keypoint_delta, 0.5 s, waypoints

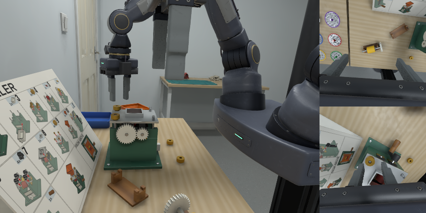R -122 157 655, 0 100 0, 76 0 66, 38. L 9 20 288, 0 100 0, -15 0 99, 110. Base. Camera 345, 2 27 96, 100 -6 0

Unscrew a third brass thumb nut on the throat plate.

R495531498492500508504501492 L500500500500500500500500500
